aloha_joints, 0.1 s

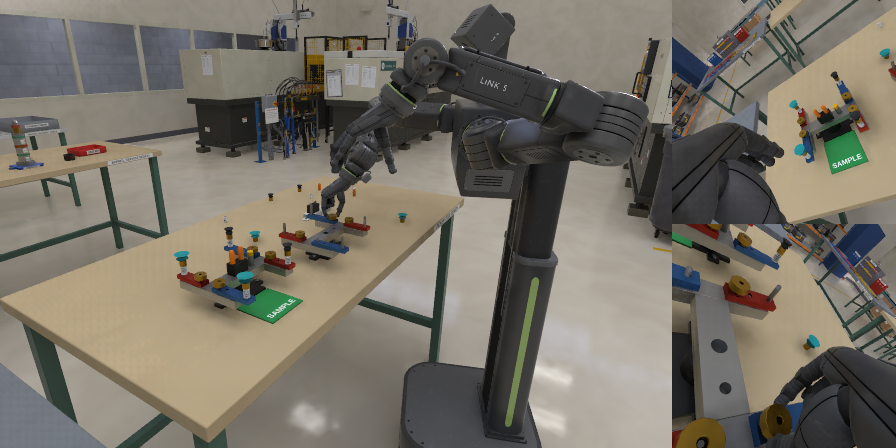R joints 95 24 -113 114 45 -60 85, 477 11 85, 0 0 -100, 92 39 0, 12, tips 6 23 104, 15 55 105, 6 38 53, -9 36 47, -18 35 43. L joints 68 122 -43 119 111 -71 5, 318 472 349, 0 0 -100, -100 0 0, 81, tips 13 10 103, 18 -89 104, 3 -89 105, -11 -90 102, -24 -88 86. Torso joints 743. Base. Camera 220 1203 521, 19 -91 -36, -98 -20 0
[1.178, 2.132, -0.756, 2.069, 1.941, -1.231, 0.088, 1.00, 0.013, 0.010, 0.103, 0.018, -0.089, 0.104, 0.003, -0.089, 0.105, -0.011, -0.090, 0.102, -0.024, -0.088, 0.086, 1.658, 0.423, -1.971, 1.994, 0.789, -1.039, 1.486, 0.14, 0.006, 0.023, 0.104, 0.015, 0.055, 0.105, 0.006, 0.038, 0.053, -0.009, 0.036, 0.047, -0.018, 0.035, 0.043, 0.743, 0.000, 0.000, 0.000]

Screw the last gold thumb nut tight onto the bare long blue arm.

[1.178, 2.133, -0.756, 2.069, 1.941, -1.231, 0.088, 1.00, 0.013, 0.010, 0.103, 0.018, -0.089, 0.104, 0.003, -0.089, 0.105, -0.011, -0.090, 0.102, -0.024, -0.088, 0.086, 1.658, 0.421, -1.970, 1.995, 0.789, -1.047, 1.493, 0.17, 0.006, 0.021, 0.104, 0.015, 0.058, 0.105, 0.006, 0.038, 0.053, -0.009, 0.036, 0.047, -0.018, 0.035, 0.043, 0.743, 0.000, 0.000, 0.000]
